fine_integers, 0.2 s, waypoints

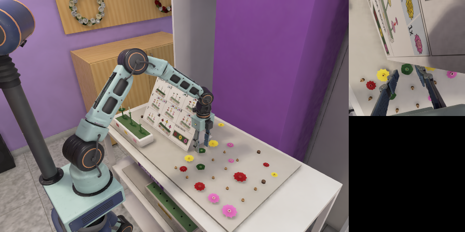R 557 -75 59, 0 3 -100, 100 -4 0, 56. Base. Camera -136 -698 819, 55 65 -53, 75 -66 -4
55670,-7499,5899,-22566,-21578,-315,5551,0,0,0

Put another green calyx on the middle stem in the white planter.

55682,-7488,4647,-22737,-21708,-32,5551,5,7,0
